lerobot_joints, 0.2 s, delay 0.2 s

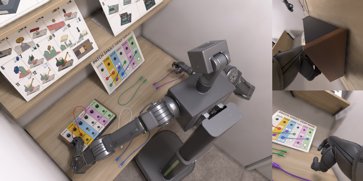R joints -31 41 -5 116 9 -1 44, 408 -240 927, 52 43 -74, 82 -1 58, 13, tips 14 22 90, 14 57 92, 5 36 62, -9 34 55, -18 32 50. L joints 20 71 -101 48 66 77 -50, 345 589 865, 90 30 -32, -33 94 -6, 0, tips 11 -33 88, 15 -46 92, 6 -38 52, -9 -36 47, -18 -36 43. Torso joints 842. Base. Camera -177 562 2187, 39 -32 -86, -56 -83 6
{"right_j1.pos": -31.3, "right_j2.pos": 40.8, "right_j3.pos": -4.9, "right_j4.pos": 116.0, "right_j5.pos": 9.0, "right_j6.pos": -0.9, "right_j7.pos": 44.0, "right_grip.pos": 16, "right_thumb_x.pos": 13.7, "right_thumb_y.pos": 21.6, "right_thumb_z.pos": 90.0, "right_index_x.pos": 14.4, "right_index_y.pos": 57.2, "right_index_z.pos": 91.9, "right_middle_x.pos": 5.3, "right_middle_y.pos": 36.4, "right_middle_z.pos": 62.5, "right_ring_x.pos": -8.8, "right_ring_y.pos": 34.0, "right_ring_z.pos": 55.3, "right_little_x.pos": -18.0, "right_little_y.pos": 32.3, "right_little_z.pos": 49.6, "left_j1.pos": 19.6, "left_j2.pos": 70.8, "left_j3.pos": -101.1, "left_j4.pos": 48.0, "left_j5.pos": 66.2, "left_j6.pos": 77.1, "left_j7.pos": -49.6, "left_grip.pos": 0, "left_thumb_x.pos": 11.1, "left_thumb_y.pos": -32.8, "left_thumb_z.pos": 87.6, "left_index_x.pos": 15.5, "left_index_y.pos": -46.1, "left_index_z.pos": 92.1, "left_middle_x.pos": 5.6, "left_middle_y.pos": -38.4, "left_middle_z.pos": 52.0, "left_ring_x.pos": -8.6, "left_ring_y.pos": -36.5, "left_ring_z.pos": 47.1, "left_little_x.pos": -18.2, "left_little_y.pos": -35.7, "left_little_z.pos": 42.9, "t1.pos": 841.5, "forward.pos": 0.0, "left.pos": 0.0, "turn_left.pos": 0.0}

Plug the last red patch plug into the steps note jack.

{"right_j1.pos": -31.3, "right_j2.pos": 40.8, "right_j3.pos": -4.9, "right_j4.pos": 116.1, "right_j5.pos": 9.0, "right_j6.pos": -1.1, "right_j7.pos": 44.0, "right_grip.pos": 16, "right_thumb_x.pos": 13.7, "right_thumb_y.pos": 21.6, "right_thumb_z.pos": 90.0, "right_index_x.pos": 14.6, "right_index_y.pos": 56.9, "right_index_z.pos": 91.5, "right_middle_x.pos": 5.4, "right_middle_y.pos": 36.4, "right_middle_z.pos": 62.1, "right_ring_x.pos": -8.8, "right_ring_y.pos": 34.1, "right_ring_z.pos": 55.3, "right_little_x.pos": -17.7, "right_little_y.pos": 32.3, "right_little_z.pos": 49.7, "left_j1.pos": 19.2, "left_j2.pos": 70.0, "left_j3.pos": -101.1, "left_j4.pos": 47.4, "left_j5.pos": 66.1, "left_j6.pos": 77.1, "left_j7.pos": -49.7, "left_grip.pos": 1, "left_thumb_x.pos": 17.2, "left_thumb_y.pos": -48.7, "left_thumb_z.pos": 79.0, "left_index_x.pos": 20.5, "left_index_y.pos": -27.6, "left_index_z.pos": 76.6, "left_middle_x.pos": 5.7, "left_middle_y.pos": -37.7, "left_middle_z.pos": 52.9, "left_ring_x.pos": -9.0, "left_ring_y.pos": -36.0, "left_ring_z.pos": 46.4, "left_little_x.pos": -17.8, "left_little_y.pos": -35.7, "left_little_z.pos": 42.9, "t1.pos": 841.2, "forward.pos": 0.0, "left.pos": -0.1, "turn_left.pos": 0.0}
